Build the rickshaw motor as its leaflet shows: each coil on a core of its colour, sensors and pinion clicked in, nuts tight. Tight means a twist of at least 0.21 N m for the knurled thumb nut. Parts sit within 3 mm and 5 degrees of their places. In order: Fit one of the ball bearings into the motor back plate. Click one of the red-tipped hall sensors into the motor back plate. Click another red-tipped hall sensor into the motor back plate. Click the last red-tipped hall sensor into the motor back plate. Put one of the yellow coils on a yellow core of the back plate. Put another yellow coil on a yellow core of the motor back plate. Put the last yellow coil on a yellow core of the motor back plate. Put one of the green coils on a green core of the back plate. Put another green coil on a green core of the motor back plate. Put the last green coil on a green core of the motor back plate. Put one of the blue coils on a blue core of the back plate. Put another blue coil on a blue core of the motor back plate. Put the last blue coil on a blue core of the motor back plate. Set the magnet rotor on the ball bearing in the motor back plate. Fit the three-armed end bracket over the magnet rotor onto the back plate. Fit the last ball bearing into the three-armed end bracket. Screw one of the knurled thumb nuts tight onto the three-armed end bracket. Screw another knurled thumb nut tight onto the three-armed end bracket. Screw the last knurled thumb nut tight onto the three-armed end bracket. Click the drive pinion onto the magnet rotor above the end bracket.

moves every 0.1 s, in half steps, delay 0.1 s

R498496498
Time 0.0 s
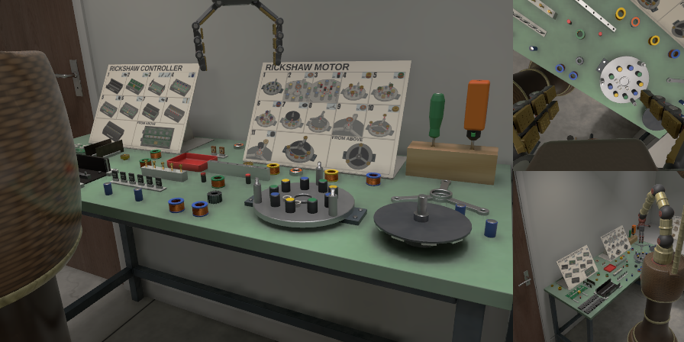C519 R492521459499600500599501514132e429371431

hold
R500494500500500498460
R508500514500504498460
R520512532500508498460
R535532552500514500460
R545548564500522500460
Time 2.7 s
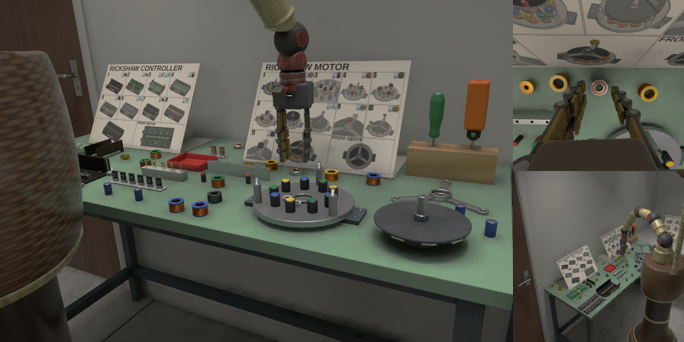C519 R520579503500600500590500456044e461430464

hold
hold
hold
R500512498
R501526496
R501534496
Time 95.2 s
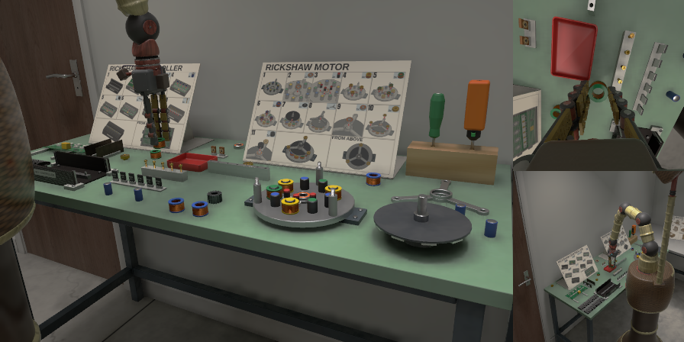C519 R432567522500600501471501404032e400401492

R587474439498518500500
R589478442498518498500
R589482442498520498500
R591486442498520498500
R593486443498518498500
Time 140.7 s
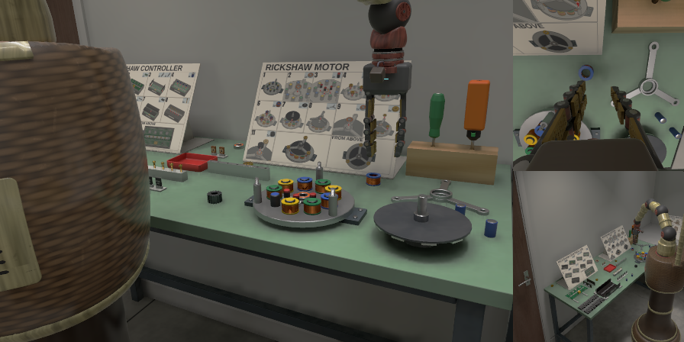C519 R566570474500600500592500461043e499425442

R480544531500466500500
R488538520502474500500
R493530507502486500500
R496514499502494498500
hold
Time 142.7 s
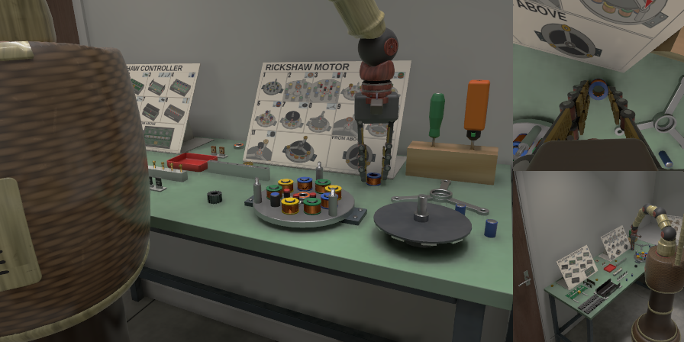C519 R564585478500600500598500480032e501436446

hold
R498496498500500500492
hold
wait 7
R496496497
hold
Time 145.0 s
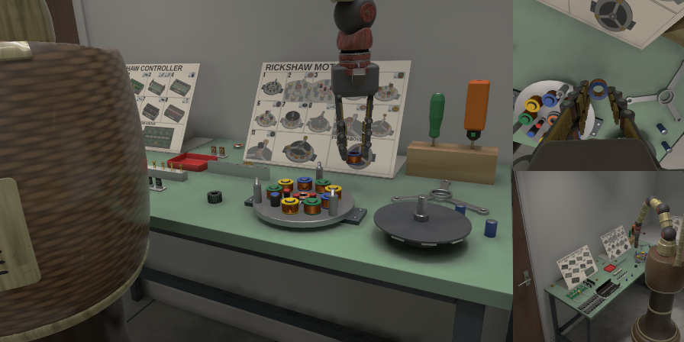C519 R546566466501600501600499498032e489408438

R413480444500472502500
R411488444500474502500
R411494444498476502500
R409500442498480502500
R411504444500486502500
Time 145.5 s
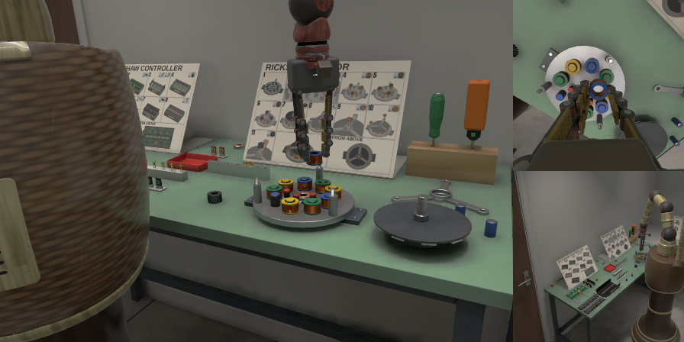C519 R525562453501600500598499521032e482398433

R422506450500492502500
R436506461
R460508476
R480508486
R493504495
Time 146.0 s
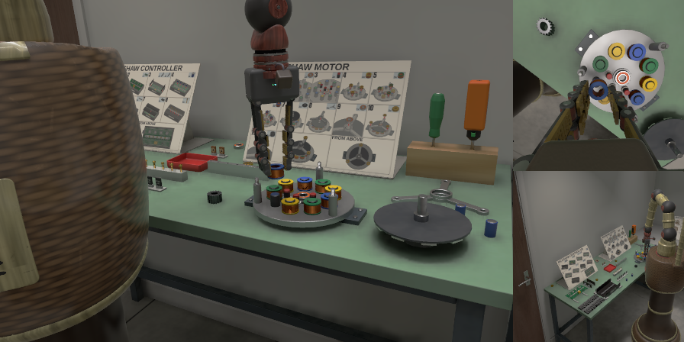C519 R506564442500600500596500527032e477395429

hold
hold
hold
R501512496
R501530494
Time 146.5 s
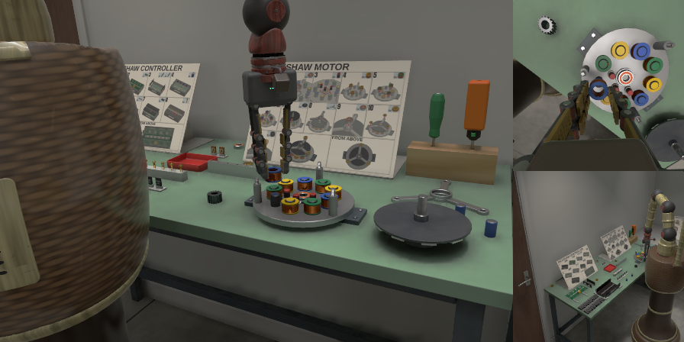C519 R505565441500600500596500527032e477395429

R501536494
R501530496
R498524498
R496522497
R496522497
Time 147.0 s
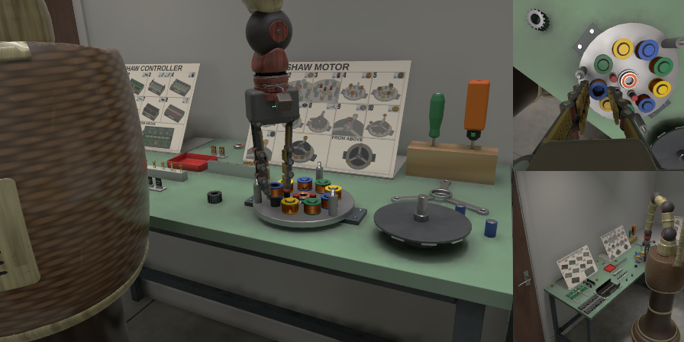C519 R506575441500600500596500527032e483404431

R498518498
R498512498
R498506498
hold
R498500498
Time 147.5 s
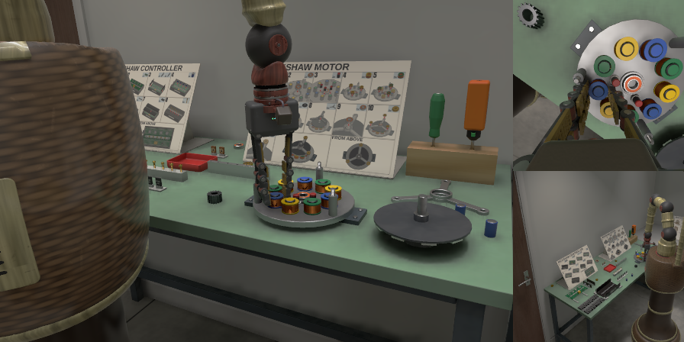C519 R506579440500600500596500527032e484407431

hold
hold
R498500498500500500510
R498500498500500500505
hold
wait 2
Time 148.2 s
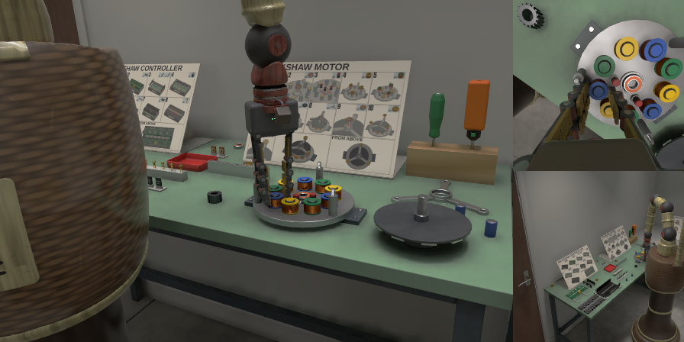C519 R505579440500600500596500527033e484407431

hold
hold
hold
R498482498
R498464498
R500438498500504500500
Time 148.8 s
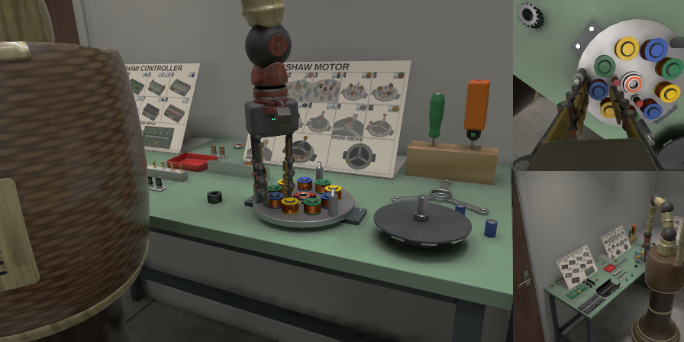C519 R505578440500600500596500527037e484407431

R505422495500510500490
R518420489500522500500
R532430482500534500500
R549440477500538500500
R556448472500538502500
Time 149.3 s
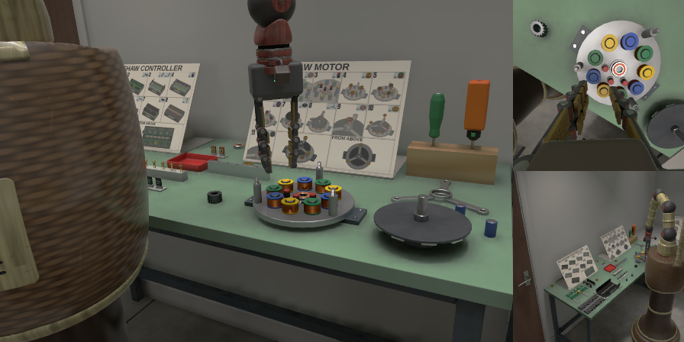C519 R511559438501600500600499508037e476390424

R563456469500538502500
R564462465500540500500
R564470464500538500500
R568476464500538498500
R566484462498538500500
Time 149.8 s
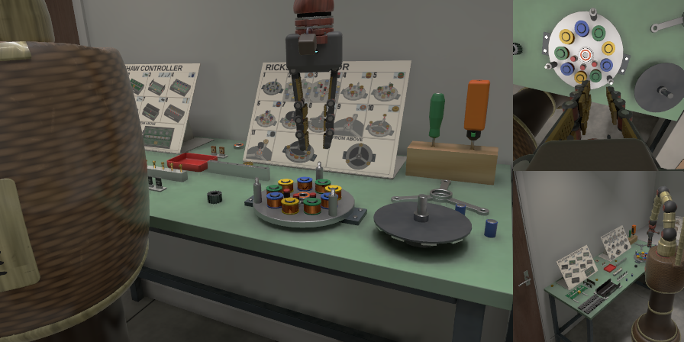C519 R527549430500600501597501476027e478388417

R569488460498538500500
R569492460500538500500
R568498462500538498500
R568504462498538498500
R566512462498538498500
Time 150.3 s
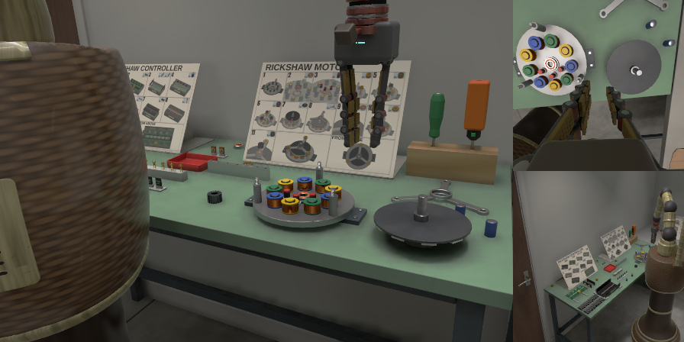C519 R546548420499600501582501443027e486392411

R564522465500538498500
R561534469500538498500
R554546474500538498500
R541552477500536498500
R525546487498526498500
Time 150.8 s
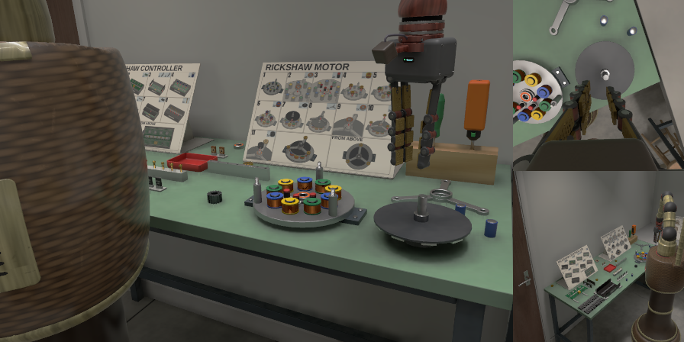C519 R564558411499600500554501416027e499408405

R511534494498516498500
R500516500
hold
hold
R496498499
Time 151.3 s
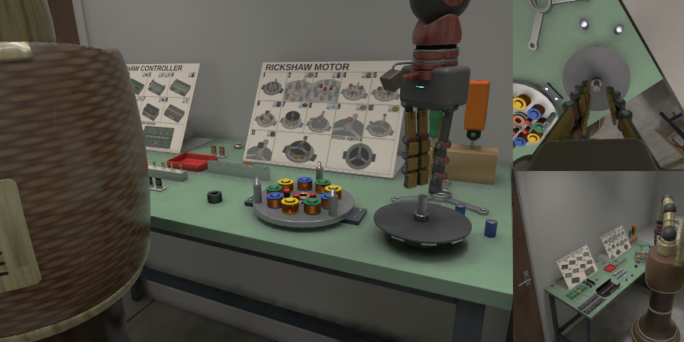C519 R567564410500600500545500411027e501412405

hold
hold
hold
R498498502
hold
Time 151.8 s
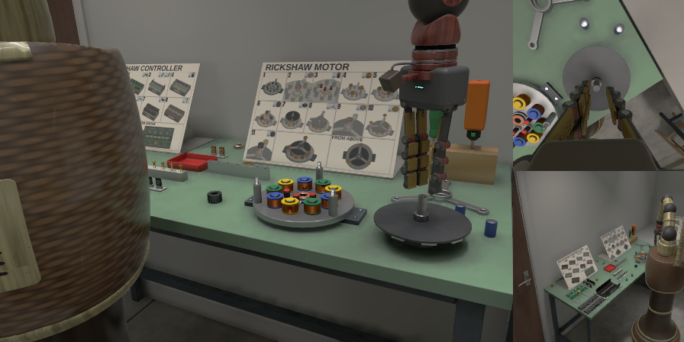C519 R567564409500600500545500411027e501412405

hold
hold
R498500502
R497506504
R497520504
R498530502
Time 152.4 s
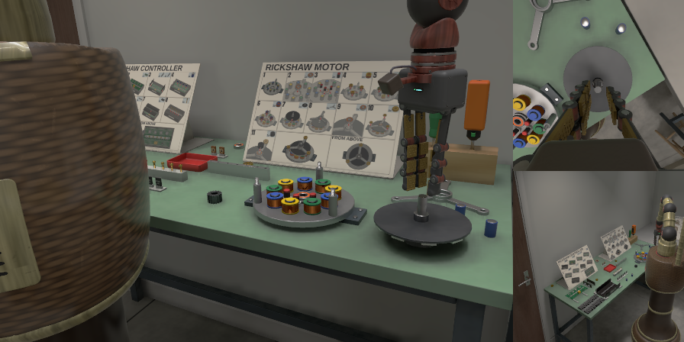C519 R567566410500600500545500411027e502413406

R498536500
R498534500
R498518500
R496504499
hold
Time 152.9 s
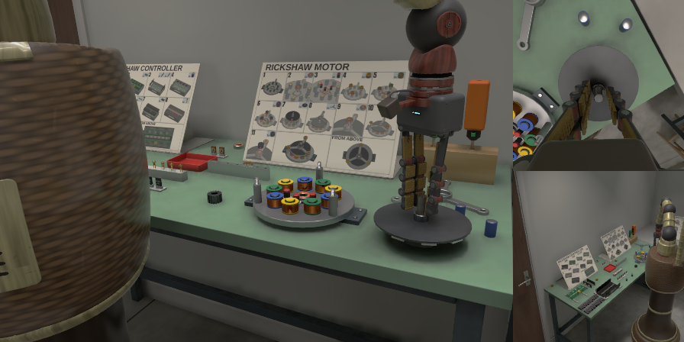C519 R567574410500600500545500411027e504419406

R496496499500500500480
hold
hold
hold
hold
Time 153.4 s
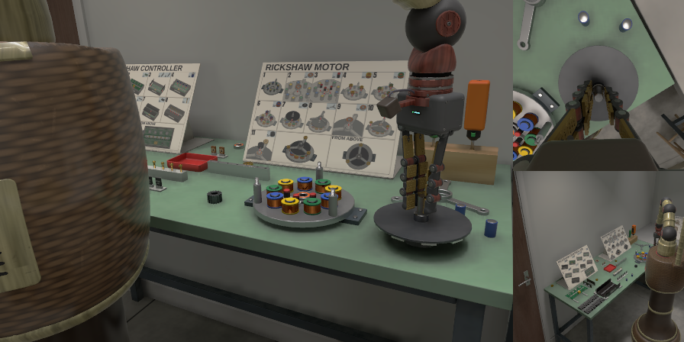C519 R566574410500600500545500411017e504419406

hold
hold
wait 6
R498494502
hold
hold
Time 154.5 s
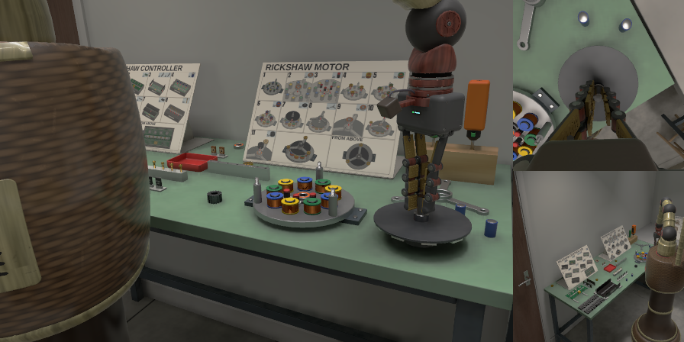C519 R566574410500600500545500411013e504419406

hold
R498482500
R498464500
R498432502
R491410506
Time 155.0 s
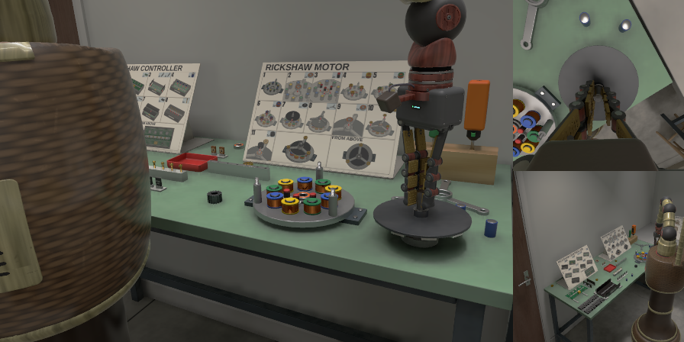C519 R566568411500600500545500411013e502414406

R469404523
R445418540500502500500
R427442553
R421460560500502502500
R418474564502502502500
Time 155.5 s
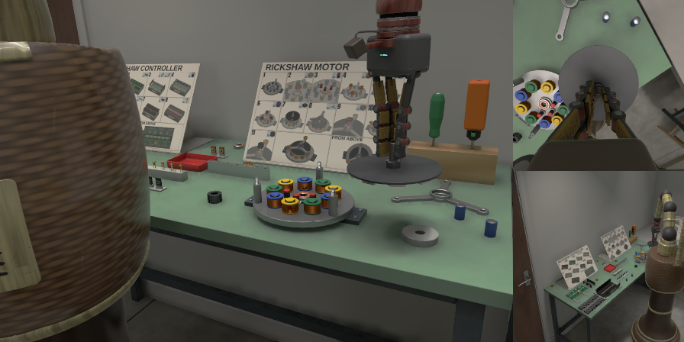C519 R554552420501600500544499410013e492399410

R418482564502502500500
R416492563
R416498563500502502500
R417510561500504502500
R420524556
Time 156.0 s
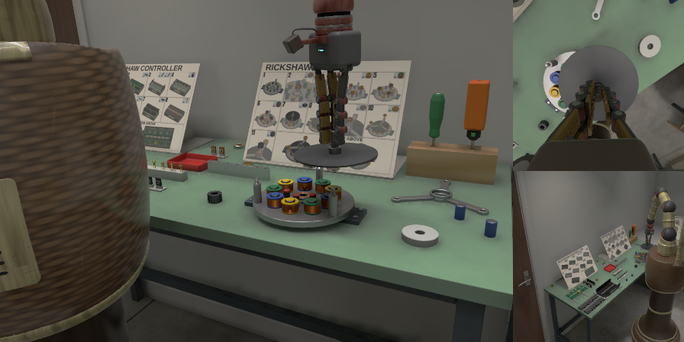C519 R530551440501600499541499409013e480391423

R435542542
R455554530
R479548514
R493532503502502500500
R498510498
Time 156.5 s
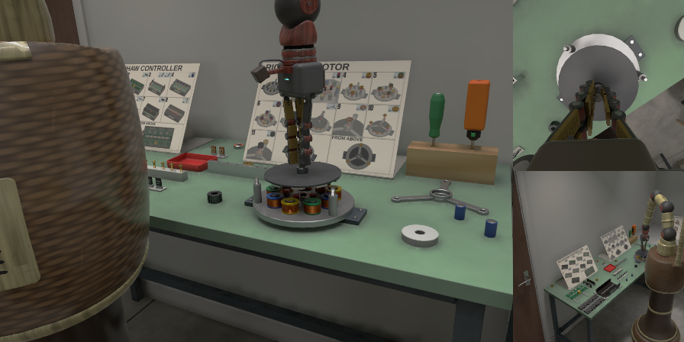C519 R520565447500600499541500409013e482399431

R497496495
hold
hold
hold
hold
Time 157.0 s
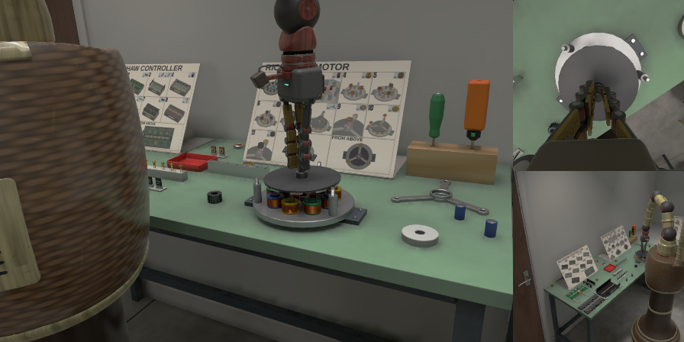C519 R519565447500600500540500408013e482399431

R502492498
R503492496
hold
hold
hold
R496492499
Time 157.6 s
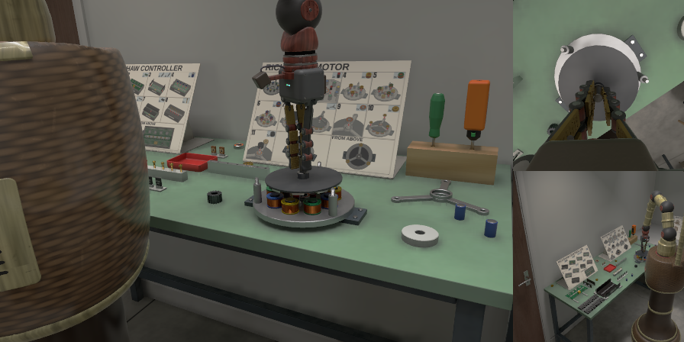C519 R520566447500600500540500408013e482399431

R496494499
hold
R498496498
R498498498
R498502498
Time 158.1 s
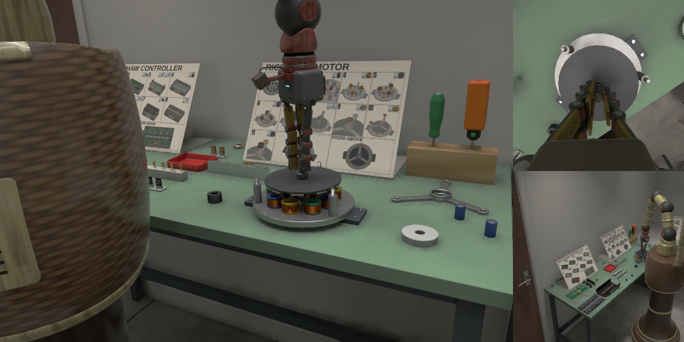C519 R520567447500600500540500408013e482400431

R498502498
R498502498
R498500498
R498498498
hold
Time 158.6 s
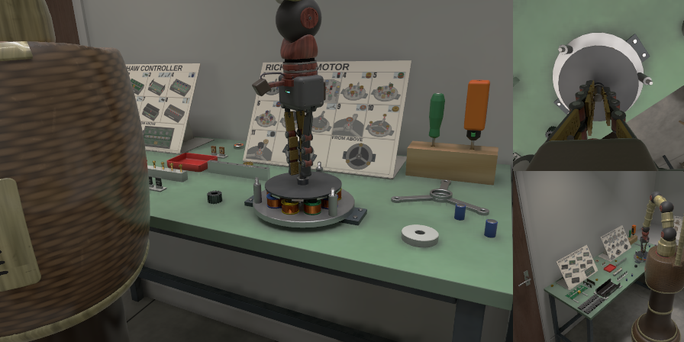C519 R520569447500600500540500408013e484402431

hold
R498500500500500500510
R498500500500500500507
hold
hold
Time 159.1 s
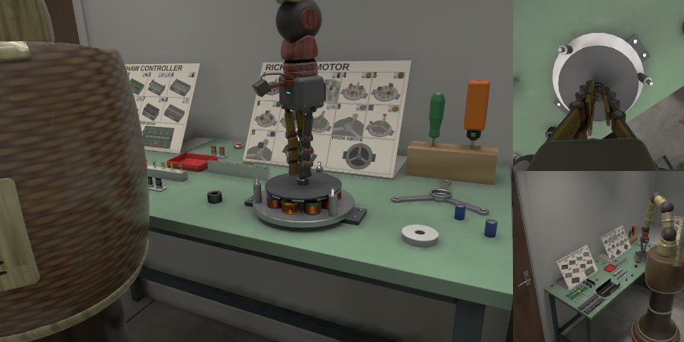C519 R520569447500600500540500408013e484402432

hold
R496496497
hold
hold
hold
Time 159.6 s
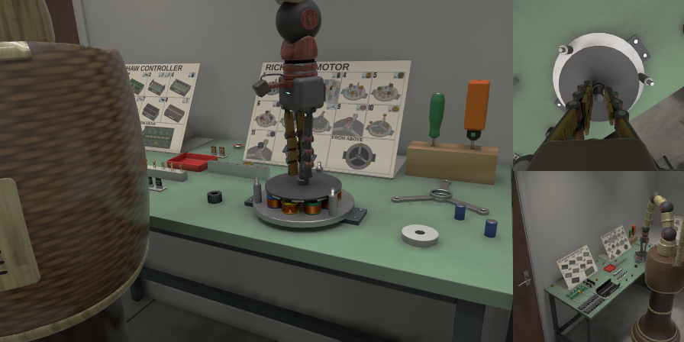C519 R520569447500600500540500409020e484402432

R498498498
hold
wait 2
R496496497
hold
hold
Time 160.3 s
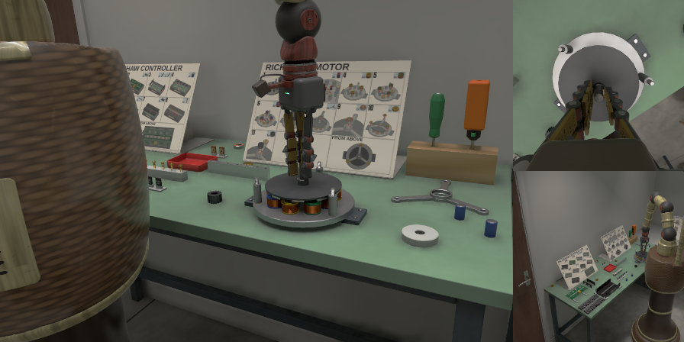C519 R520569447500600500540500409020e484402432

R498496498
hold
R498494498
R498484498
R498470498
R498452498
R498446498
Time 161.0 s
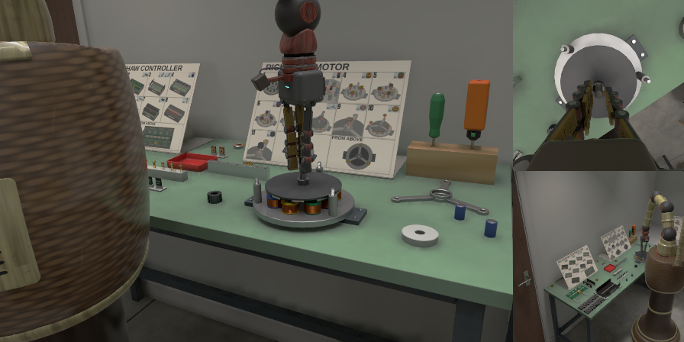C519 R519564447500600500540500409020e481398430

R506458499
R516478499500500502532
R547492501500498502500
R573496502500494500500
R591498503500486498500
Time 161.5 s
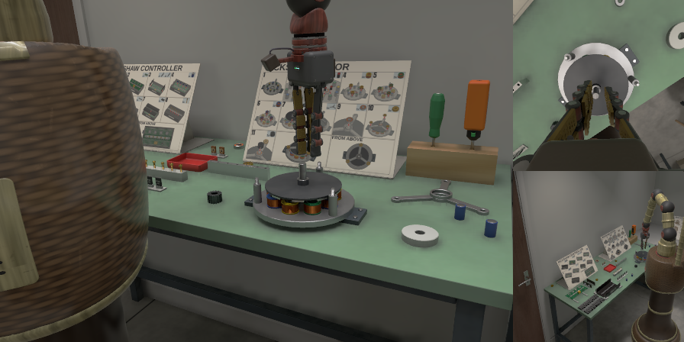C519 R529558448500600500542500409026e483397429

R597500505500478500500
R601502505500474500500
R601504505500472498500
R599508505500472498500
R599512505500472498500
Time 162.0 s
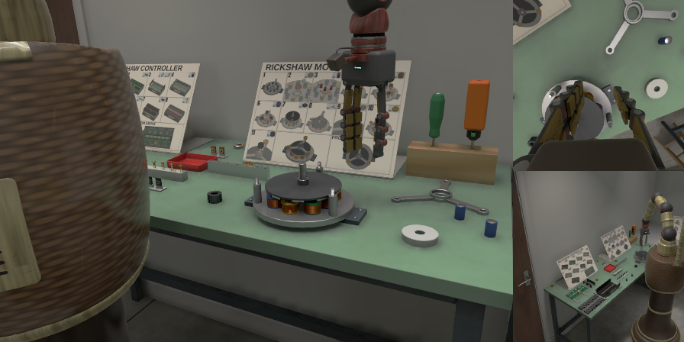C519 R554560449499600500561501420052e492406428

R598518507500472498500
R597524506501472496500
R595532506501472496500
R589538505500474498500
R577548505500474498500
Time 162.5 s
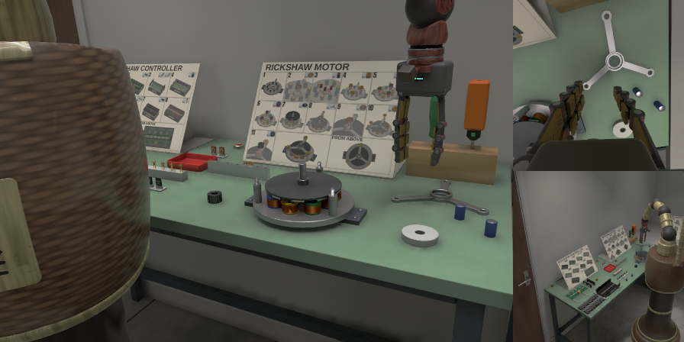C519 R581568451499600500579501439052e505425428

R562554504501476496500
R536546501501486496500
R515530499501494496500
R500512498
hold
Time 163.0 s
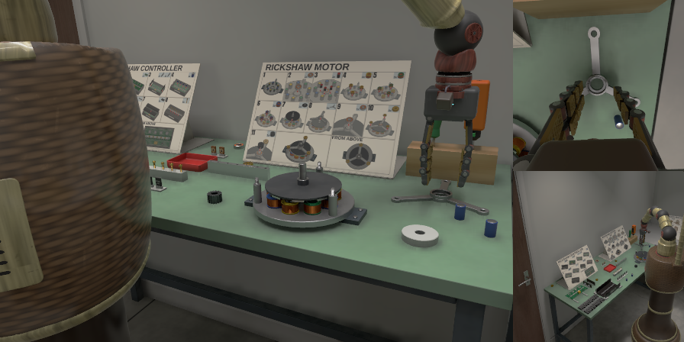C519 R593580452499600500587501451052e512446429

hold
hold
hold
hold
R498500502
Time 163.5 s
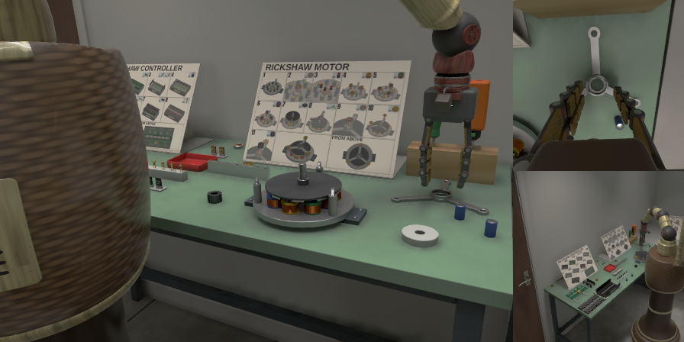C519 R593580452500600500587500451052e512446429

R497506506
R497520506
R500530502
R498524498
hold
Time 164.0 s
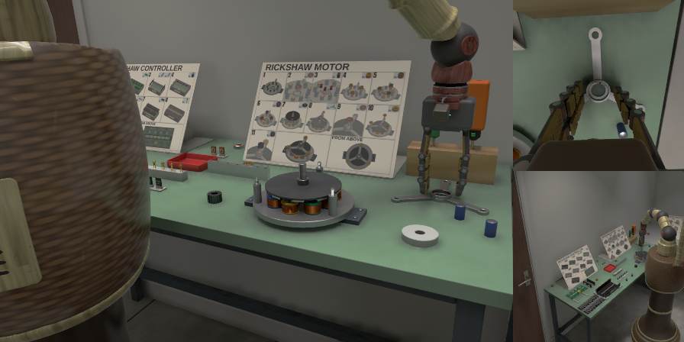C519 R593586453499600500587500451052e512451429

hold
R496494497500500500480
hold
hold
hold
